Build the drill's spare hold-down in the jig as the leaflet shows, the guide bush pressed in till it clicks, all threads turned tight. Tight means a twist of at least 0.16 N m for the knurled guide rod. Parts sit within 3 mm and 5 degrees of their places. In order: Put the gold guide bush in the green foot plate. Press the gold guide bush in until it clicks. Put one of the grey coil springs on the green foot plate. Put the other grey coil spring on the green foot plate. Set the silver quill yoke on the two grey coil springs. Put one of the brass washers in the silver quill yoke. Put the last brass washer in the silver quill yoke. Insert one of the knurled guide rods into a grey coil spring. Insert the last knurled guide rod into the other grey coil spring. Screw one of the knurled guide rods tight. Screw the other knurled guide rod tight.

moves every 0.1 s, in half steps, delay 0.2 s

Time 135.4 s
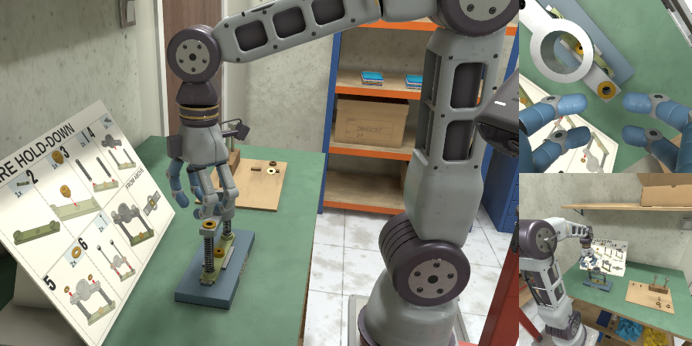C525 R481591412500600496560497420031t518476631i518524631m482523631r482477631e572505411

R536486611503552524500
R538490619508562527500
R538498622509568526500
R537504624509572518500
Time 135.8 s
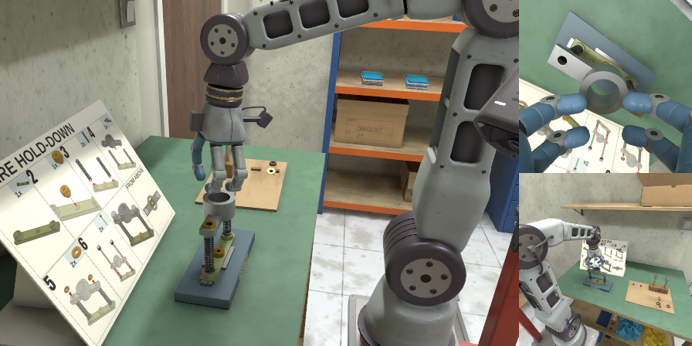C525 R487587433484599499532504405032t518476631i518524631m482524631r482476631e587506407

R537510624505574513500
R536516623501576510500
R536520623496578507500
R534526624493580507500
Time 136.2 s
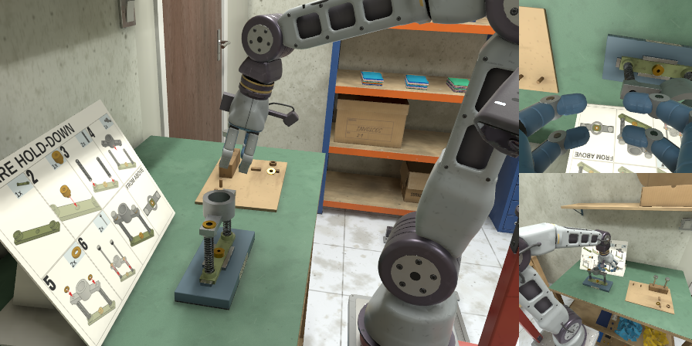C525 R493588455475596511489509401032t518476631i518524631m482524631r482476631e589506403

R534530624493580507500
R534534622492578509500
R532536620494576508500
R532540620501576510500
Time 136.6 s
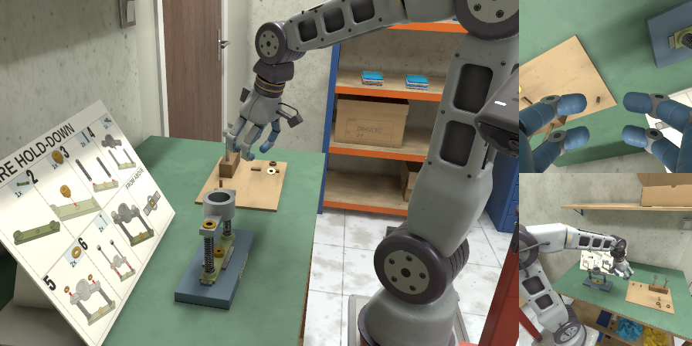C525 R500592479478596519439502421032t518476631i518524631m482524631r482476631e580505406

R532544618509574508500
R531550615518572505500
R528554613523568501500
R525560606526560498500
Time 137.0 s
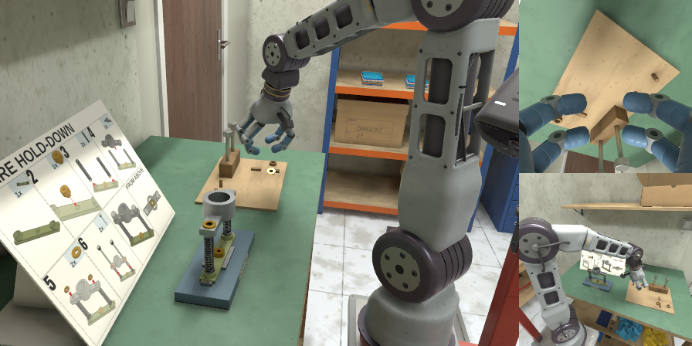C525 R507600504484595527408495462032t518476631i518524631m482524631r482476631e571505417

R521562598525552495500
R515556575519540493500
R506546552512528496500
R503530528
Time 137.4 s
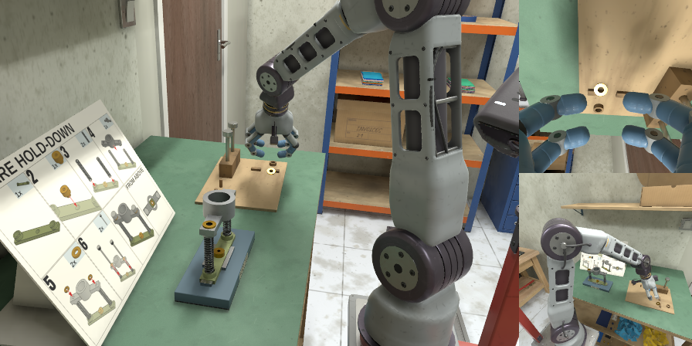C525 R513611526500589545400498503032t518476631i518524631m482524631r482476631e561508431

R500520514503504499500
hold
R499504502
hold
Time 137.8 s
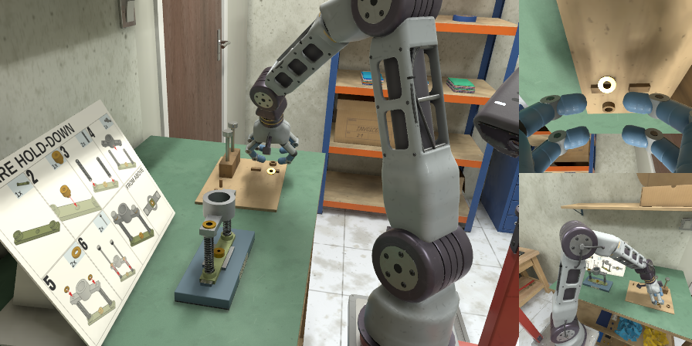C525 R515618533507587549401499516032t518476631i518524631m482524631r482476631e556511439

R500502500
hold
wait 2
R501506503
R500514507503500499500
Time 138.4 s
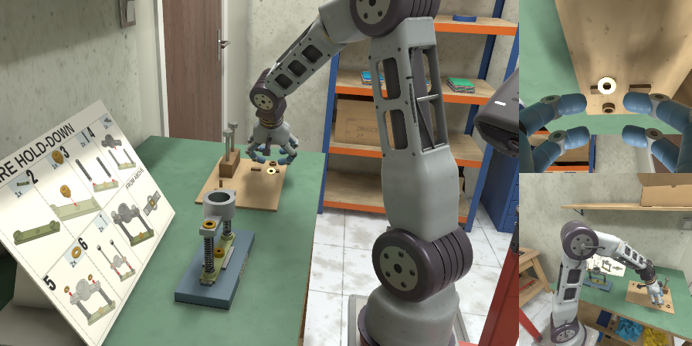C525 R515618534507587549401500516032t518476631i518524631m482524631r482476631e555511439

R499522512
R500524514503500499500
R503524514
R501522513502500501500
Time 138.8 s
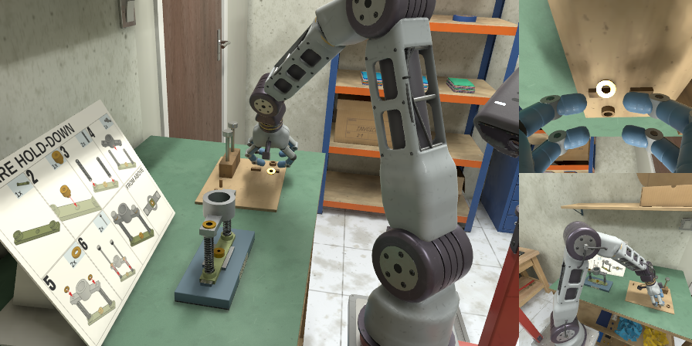C525 R515621535508586550401500515032t518476631i518524631m482524631r482476631e554512441

R502518511
R501516510
R500514507
R499508504
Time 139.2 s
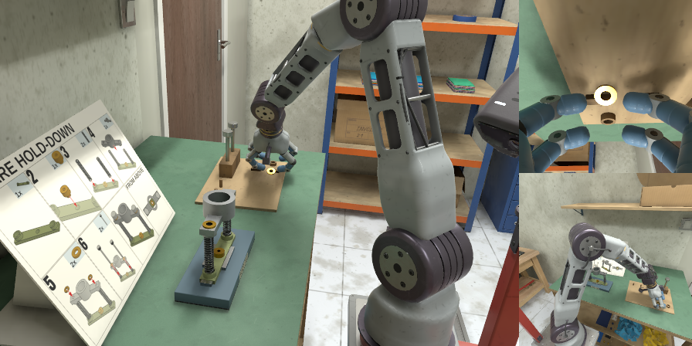C525 R515625538507586551401499516032t518476631i518524631m482524631r482476631e552513444

hold
R502500501
Rt500504500i500496500m500496500r500504500
Rt500505500i500495500m500494500r500505500
Rt500505500i500495500r500505500
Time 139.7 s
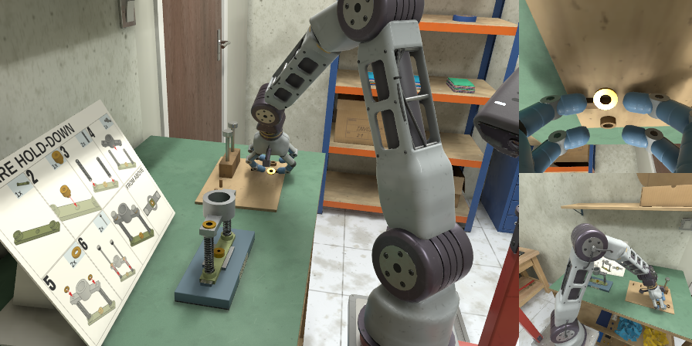C525 R515627539507586551401499516032t518476631i518524631m482524631r482476631e552514446

Rt500503500i500495500m500494500r500505500
Rt500502500i500495500m500494500r500505500
Rt500502500i500495500m500494500r500505500
Rt500503500i500495500m500494500r500505500
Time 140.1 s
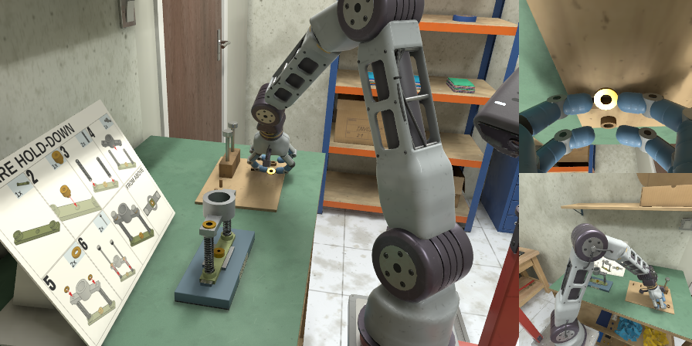C525 R515627539507586551401499516019t518482631i518517631m482516631r482483631e552514446

Rt500499500i500499500m500494500r500505500
Rm500494500r500505500
Rm500494500r500505500
Rr500505500
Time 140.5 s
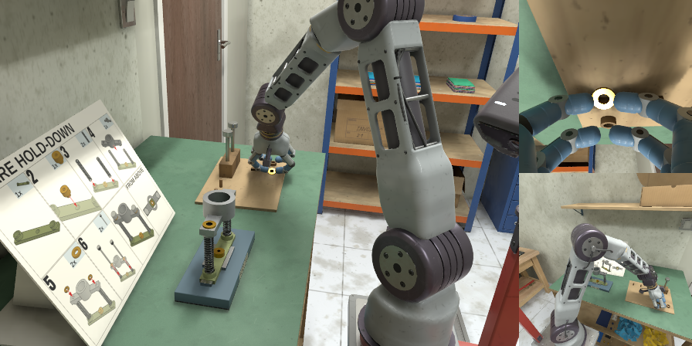C525 R515627539507586551401499516017t518482631i518515631m482510631r482488631e552514446

Rm500497499r500505500
Rt500503500i500498499r500501499
Rt500505499i500495498m500495497r500504497
R500494500t500505498i500494497m500494496r500504496
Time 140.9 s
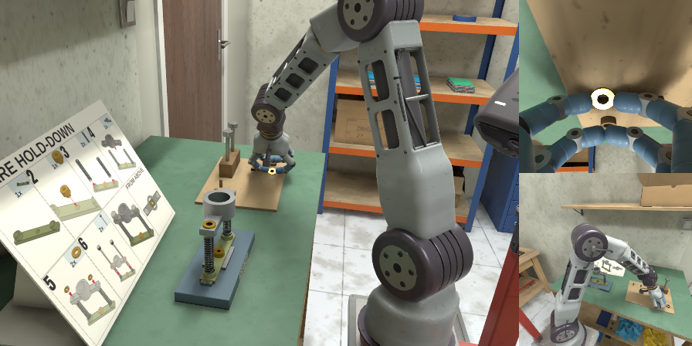C525 R515627539507586551401499516018t518481631i518515631m482506631r482492631e552514446

R500484500t500506498i500493497m500494496r500505497
R500474500m500494497
R498470499r500505498
R498476499
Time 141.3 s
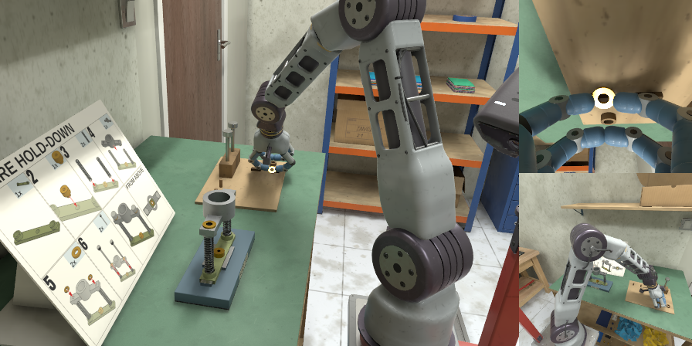C525 R515625539507586551401499516016t518483631i518515631m482505630r482493630e552514445

hold
hold
R499500502
hold
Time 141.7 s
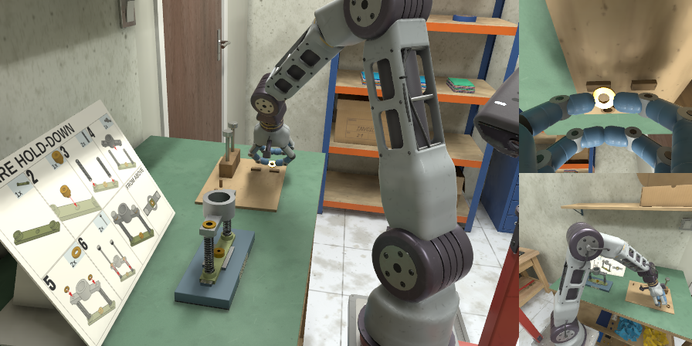C525 R515621539507586551401499516016t518483631i518515631m482504630r482492630e554513443

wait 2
R500494500
R501488498
R498474492497498501500
R495462479493494503500
R486446452486490507500
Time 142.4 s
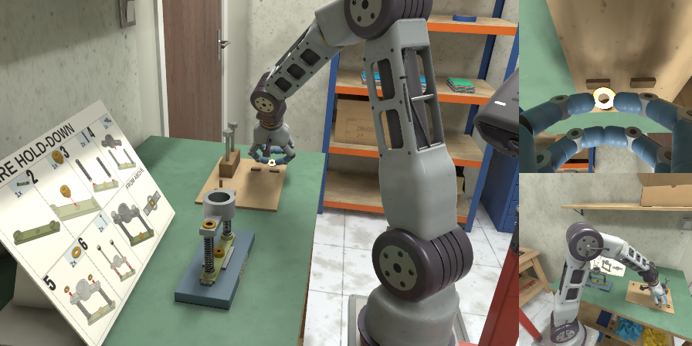C525 R515620539507586551401499515016t518483631i518515631m482504630r482492630e554512443

R480438426479484513500
R473436407472480517500
R472442399468476519500
R468450394472474517500
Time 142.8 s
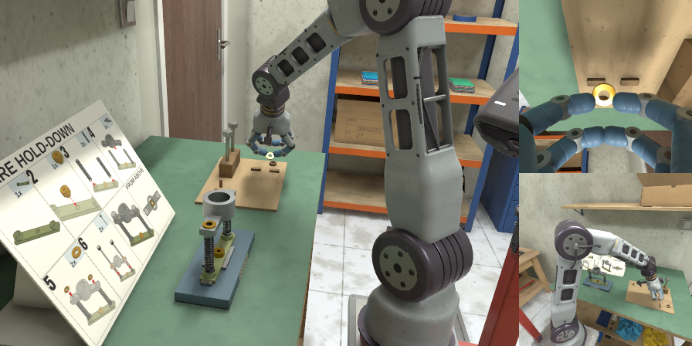C525 R512610530500590544401496509015t518484631i518514631m482504630r482492630e559509434

R468454389479474513500
R466458386488476507500
R466460386495476504500
R464464384497476501500
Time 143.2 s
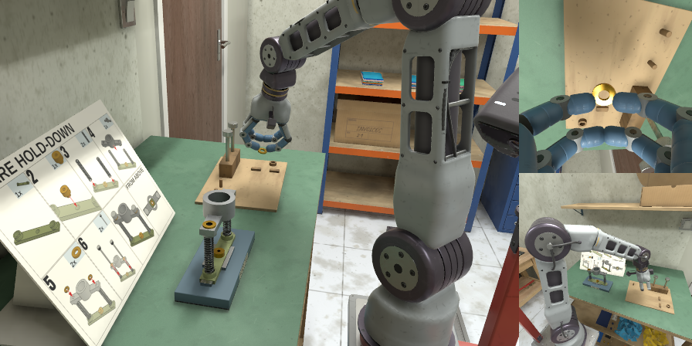C525 R506600508484595527401485494015t518484631i518515631m482504630r482492630e568506421

R466468386498476499500
R466472383499476494500
R464474382498478489500
R462480381497480483500
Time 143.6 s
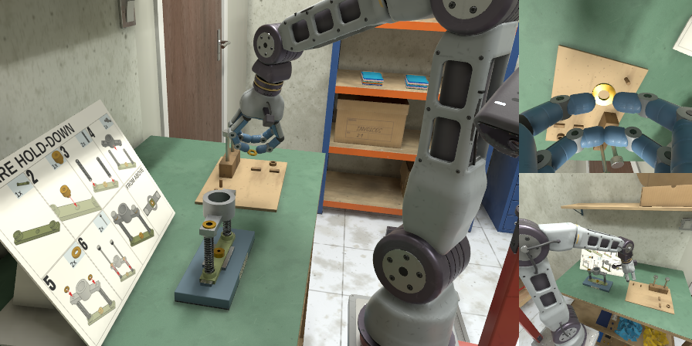C525 R499592485479595522404484478015t518484631i518515631m482504630r482492630e577505409

R463486383495482482500
R464500392494484484500
R470516405492488487500
R479530438494492491500
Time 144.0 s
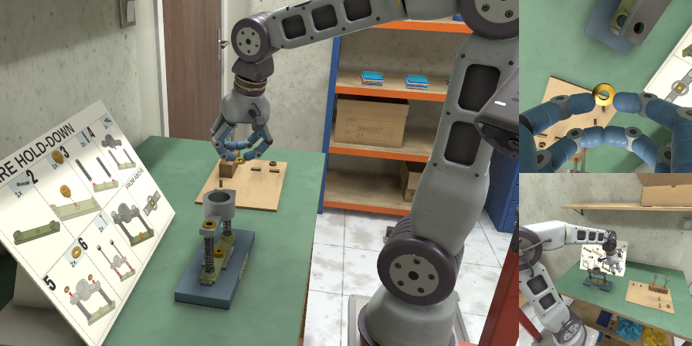C525 R492588461485597518407493465015t518484631i518515631m482504630r482492630e582505407

R491534470
R498530492498498499500
R499518497
R500508500i500493497
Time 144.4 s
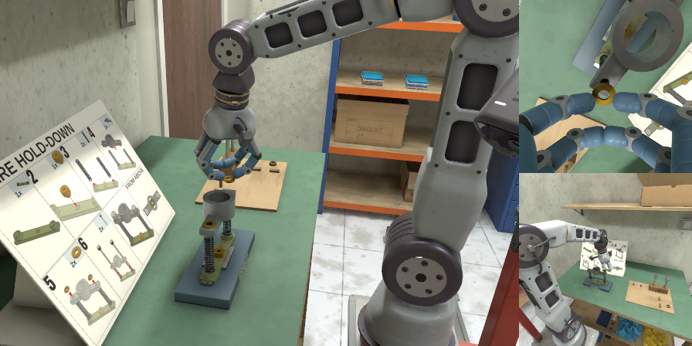C525 R487593448491598515409498459015t518484631i518515631m482504630r482492630e579505409

Rt500504498i500494498m500496498r500504499
hold
hold
Rr500504498
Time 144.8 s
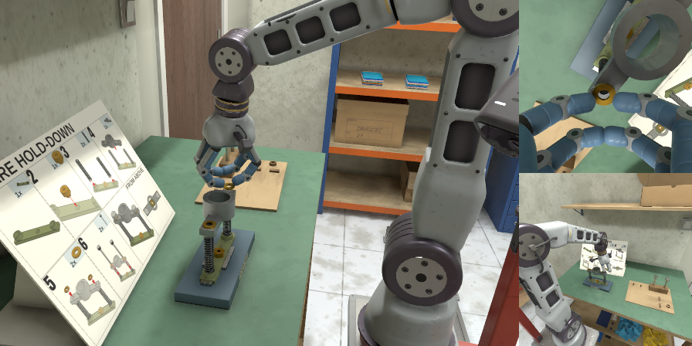C525 R488595447491599514409497459015t518484631i518515631m482504631r482492630e579505410

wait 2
R499502502
R498506503
R497510505
R495512504
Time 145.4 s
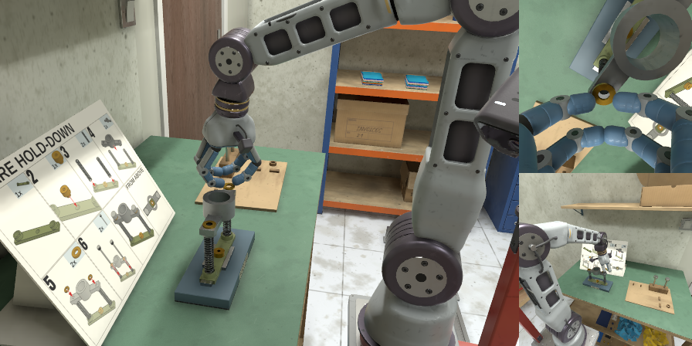C525 R487595447491599514409497459015t518484631i518515632m482504631r482492631e579505410

R496512502
R499512502
hold
R500504500
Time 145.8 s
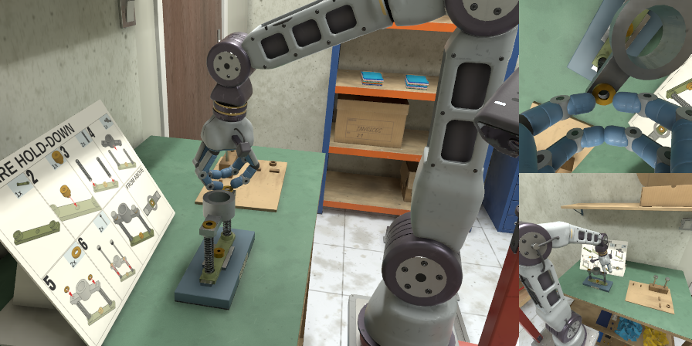C525 R487597448491599514409497459015t518484631i518515632m482504631r482492631e577505410

hold
hold
hold
Rt500502499i500497498m500498499r500502499
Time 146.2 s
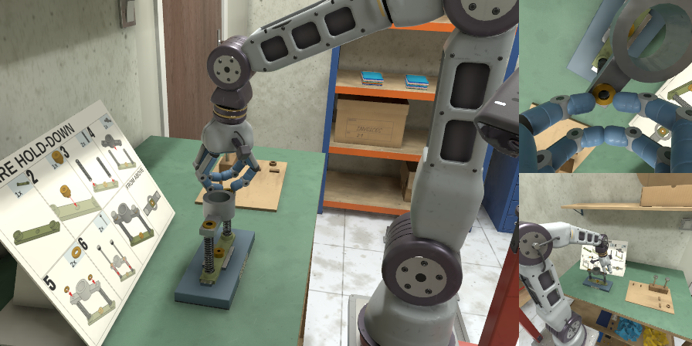C525 R487598448491599514409497459015t518484631i518515632m482504631r482492631e577505410

Rt500501500i500499500m500499500r500501500
Rt500499500i500501500m500501500r500499500
hold
Rt500498500i500502500m500501500r500499500
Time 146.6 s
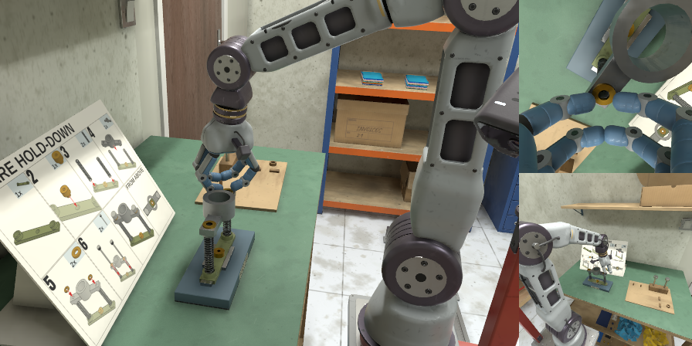C525 R487598448491599514409497459015t518484632i518515632m482505631r482492631e577505410

Rt500497499i500504499m500507499r500493499
Rt500494499i500507499m500513499r500490499
Rt500492500i500509499m500516499r500487499
Rt500495500i500506500m500512500r500491500
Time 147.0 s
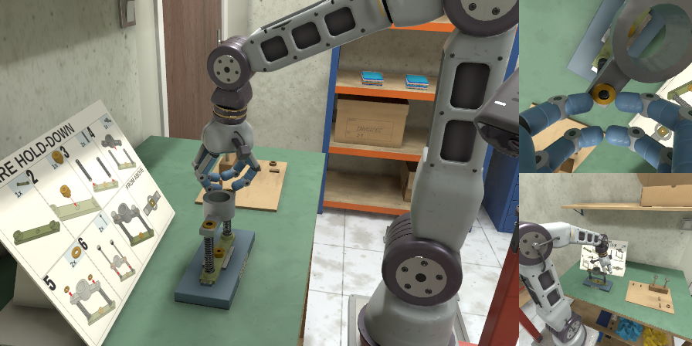C525 R487598448491599514409497459020t518481631i518517631m482509631r482488631e577505410

Rt500499500i500502500
Rt500502500
Rt500502500
R500498500
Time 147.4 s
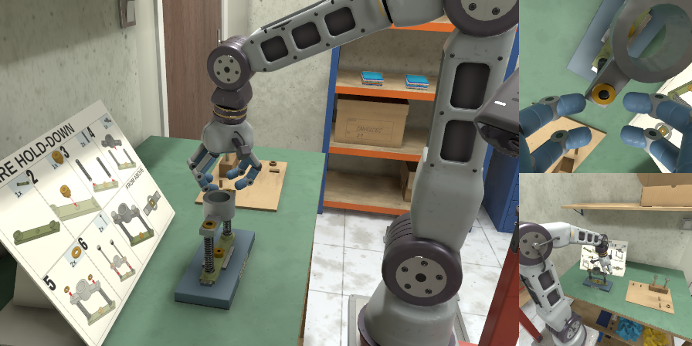C525 R487598448491599514409497459032t518476631i518524631m482523631r482478630e577505410

R500490500
R500478500
R500466500
R500464500
R500472500
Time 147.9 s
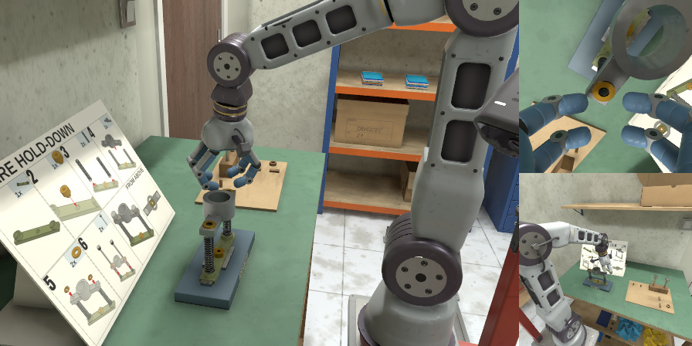C525 R487596448491599514409497459030t518477631i518523631m482523631r482478630e577505410

R500484500
R500494500
hold
hold
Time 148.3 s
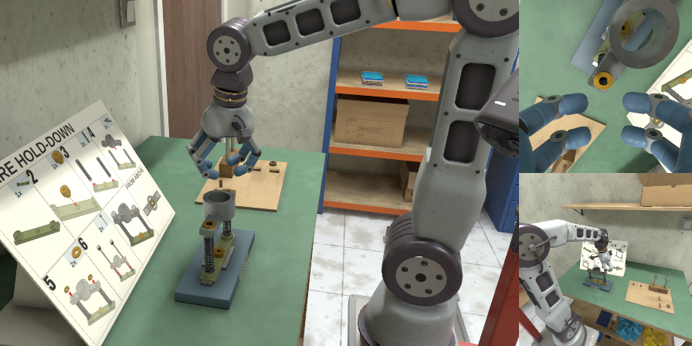C525 R487591448491599514409497459030t518477631i518523631m482523631r482478630e579505410

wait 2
Rt500498502i500502502m500502502r500498502
Rt500488511i500512511m500512511r500487511
Rt500471516i500531517m500531517r500468517
Rt500462514i500538514m500539514r500461514
Rt500463505i500533506m500534506r500466506
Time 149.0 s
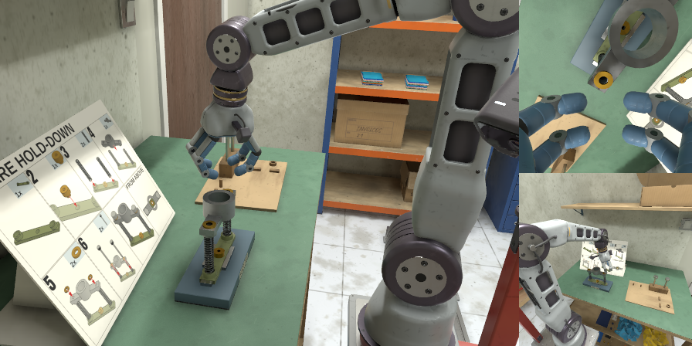C525 R487590448491599514409497459037t518474635i518527634m482526634r482474634e579505410

Rt500476499i500523499m500523499r500477499
hold
Rt500496499
Rr500498500
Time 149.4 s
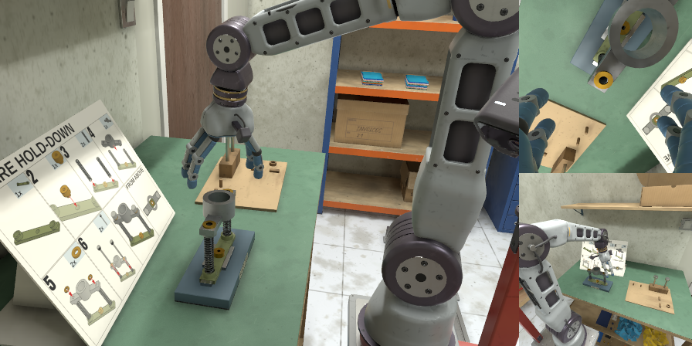C525 R487590448491599514409497459126t518428647i518571647m482571647r482429647e579505410

Rt500501500i500499500m500499500r500501500
R501500503t500509500i500496500m500496500r500505500
R500500507t500512500i500493500m500492500r500508500
R500498514t500511500i500491500m500490500r500510500
R500498522499498502500t500508500i500490500m500490500r500510500
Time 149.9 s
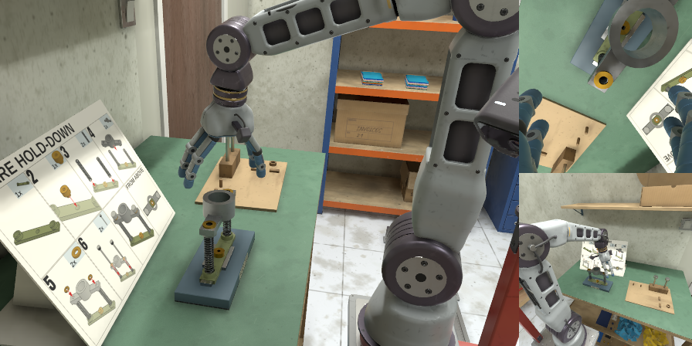C525 R487590448491599514409497459126t518429647i518572647m482572647r482429647e579505410

R499498531t500506500i500489500m500490500r500511500
R498498542499498502500t500505500i500489500m500490500r500511500
R499496552499496504500t500504500i500489500m500489500r500511500
R500494560500496507500t500505500i500489500m500488500r500511500
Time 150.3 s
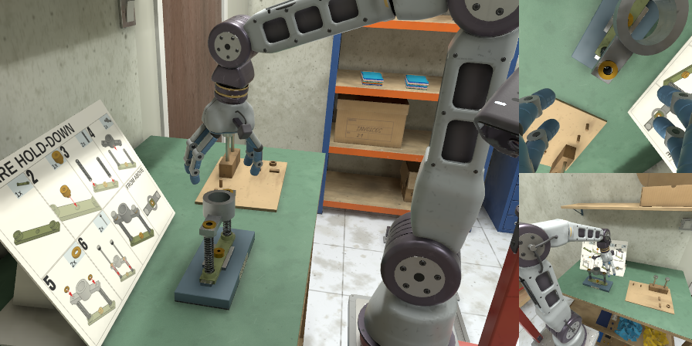C525 R487590453490599513409496458100t518443647i518558647m482558647r482443647e577505410

R499490567504494512500t500506500i500489500m500488500r500511500
R498490571507494514500t500508500i500489500m500489500r500512500
R501488573508494513500t500508500i500489500m500489500r500512500
R499490574509494511500t500508500i500488500m500488500r500512500
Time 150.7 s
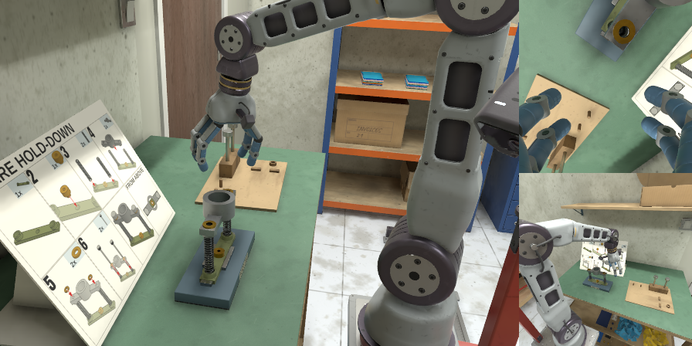C525 R486589464484598513411492455083t518448647i518547647m482546647r482454647e576505411

R499488574510494507500t500508500i500488500m500488500r500512500
R497488575508496503500t500508500i500494500m500495500r500505500
R497488575507496497500t500509500i500495500m500495500r500505500
R496488574507494497500t500510500i500496500m500497500
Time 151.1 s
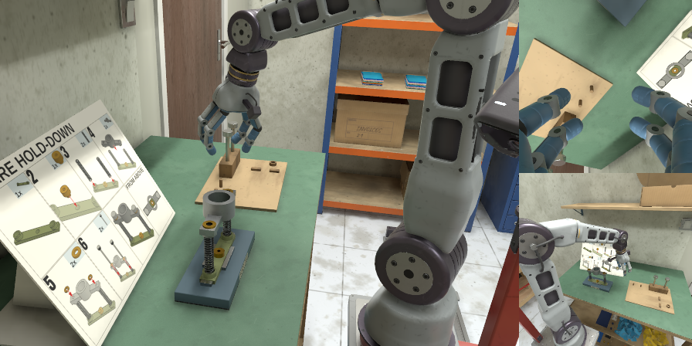C525 R486586481476595518414488450056t518459647i518532647m482531647r482470647e572505413

R497488573505494496500t500501499i500497499
R497488575505494496500t500504499i500491498m500491498r500508498
R497490575503494492500t500502500i500499500m500499500r500501500
R496490577498494489500t500504500r500499500
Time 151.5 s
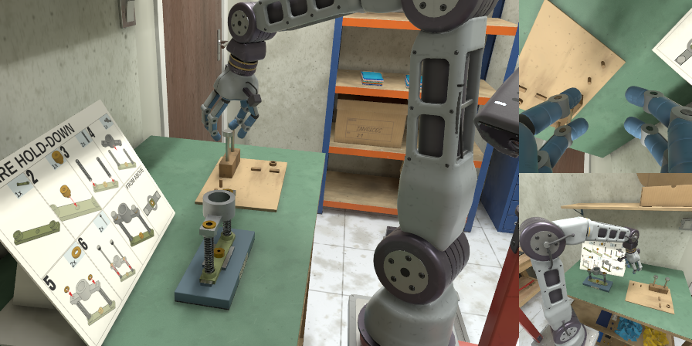C525 R485584494477595520416491447044t518468647i518528647m482528647r482473647e567506418

R495492576491496484500t500504501
R495494579486496481500t500502499i500496499m500497499r500503499
R495498579482494481500t500501500i500501500m500501500r500499500
R495502579479494481500t500501500
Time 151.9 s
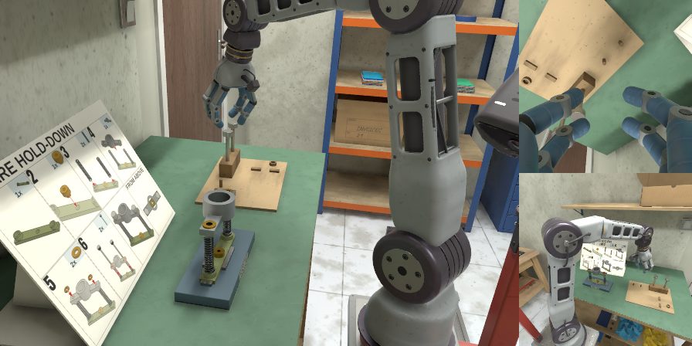C525 R485582509483597518417496444039t518471646i518526647m482526647r482474646e558508429

R495508572482496483500
R496518560487496487500
R499522545491498492500
R498526528
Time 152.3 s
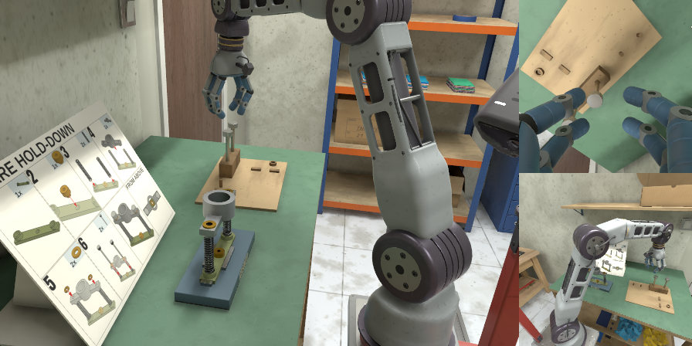C525 R484582524496600504419499441038t518473646i518527647m482526647r482474646e546516448

R498522513498498499500
R499520504
R501514503
R500508500
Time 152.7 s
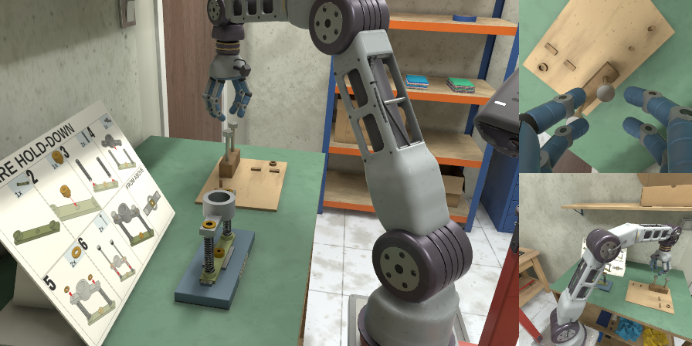C525 R484587531500600500420500440038t518473647i518527647m482527647r482473646e541521456

R500504500
hold
hold
hold
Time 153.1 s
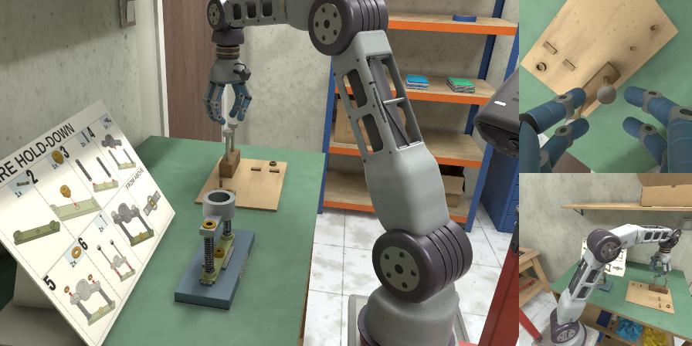C525 R484589531500600500421500439038t518473647i518527647m482527647r482473646e541522456

hold
R501506498t500502500i500498500m500498500r500501500
R502512497t500505500i500495500m500495500r500504500
R502520497
R499522497t500505500i500495500m500495500r500504500
R499524497t500505500i500495500m500495500r500504500
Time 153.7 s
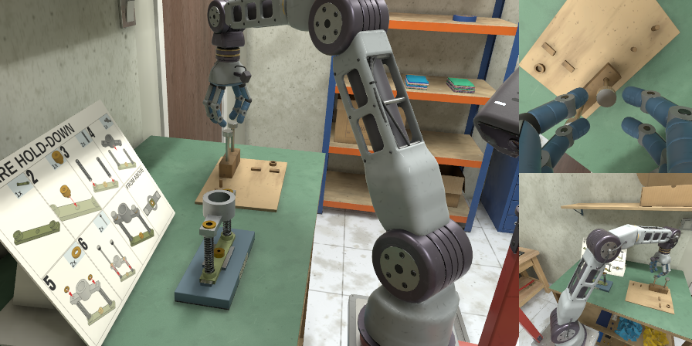C525 R484590531500600500420500439032t518476647i518524647m482524647r482475646e541521456

R500524500r500504500
R500522500t500501500i500498500m500498500r500501500
R500520500t500506498i500491497m500491497r500508498
R500512500t500501500i500499500m500499500r500501500
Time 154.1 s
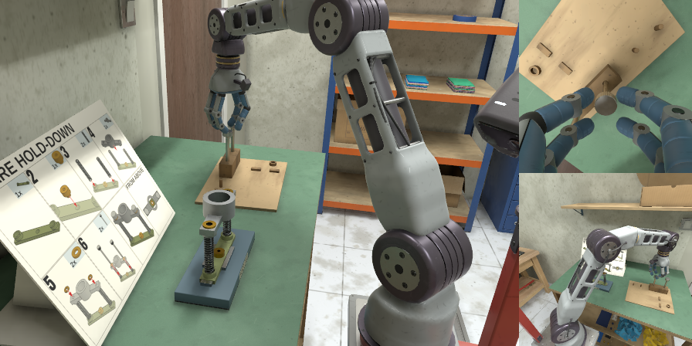C525 R484595531500600500420500439021t518482646i518519647m482519647r482480646e541521456

R500508500t500501500i500498500m500498500r500502500
R500504500t500497501i500503501m500504501r500499501
hold
hold
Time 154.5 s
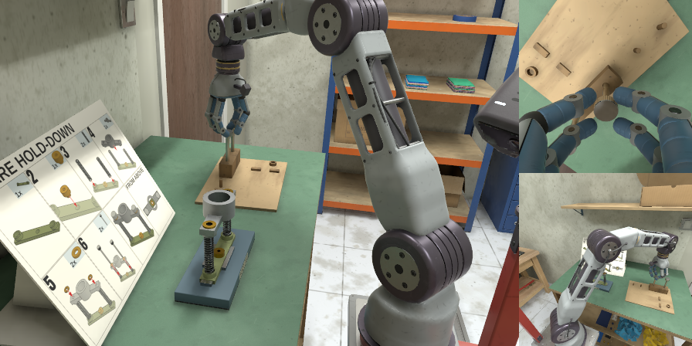C525 R484598531500600500420500439017t518483646i518516646m482516646r482482646e541522456

Rt500503500i500497500m500497500r500502500
Rt500505500i500496500r500504500
Rm500496500r500504500
Rt500505500i500496500m500496500r500504500
Rt500504500i500496500m500496500r500504500
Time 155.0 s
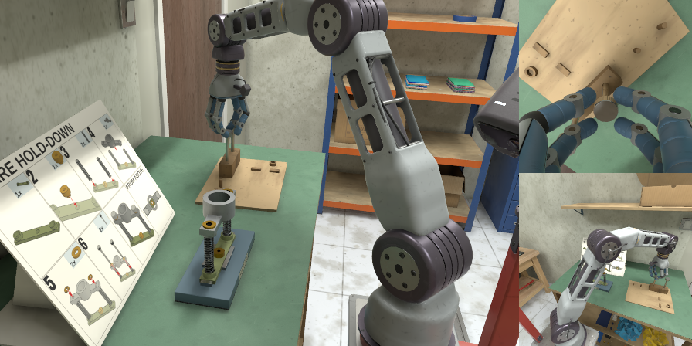C525 R484598531500600500420500439015t518485646i518515646m482516646r482484646e541522456

Rt500504500i500496500m500496500r500504500
Rt500504500i500496500m500496500r500504500
Rt500504500i500496500m500496500r500505500
Rt500505500i500496500m500495500r500505500
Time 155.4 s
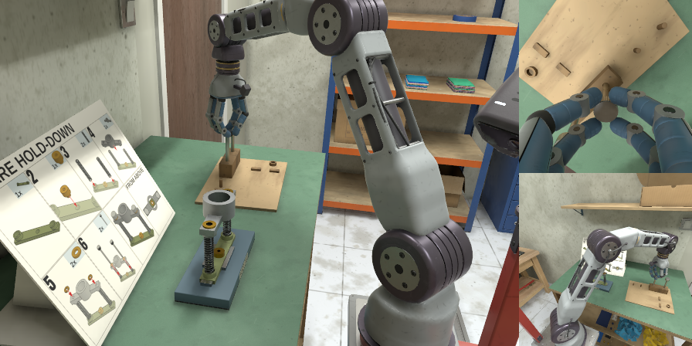C525 R484598531500600500420500439005t518490646i518511646m482512646r482488646e541522456

Ri500495500m500501500r500500499
Rt500507497i500490496m500489496r500511496
Rt500520489i500471483m500470483r500530483
Rt500530479i500459468m500458469r500542469
Rr500538471
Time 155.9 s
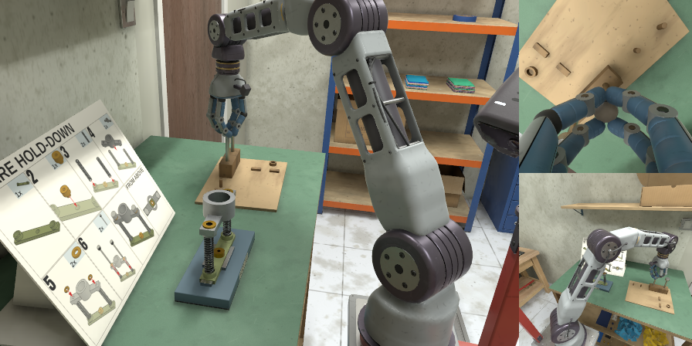C525 R484598531500600500420500439000t519495647i518507647m482508646r482493646e541522456

R500496500t499528481m500462471
R500490500i500460470
R500478500
R500466500
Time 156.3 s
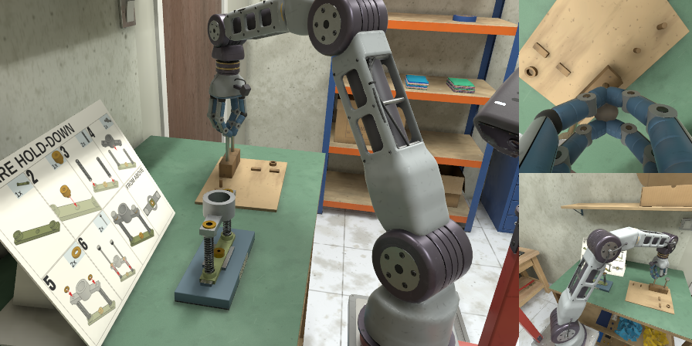C525 R484598531500600500420500439000t519497645i518506646m482505645r482496645e541522456

R500456500
R500454500t499530479i500457465m500459467r500541467
R500462500t499531477i500456462m500457464r500542464
R500474500
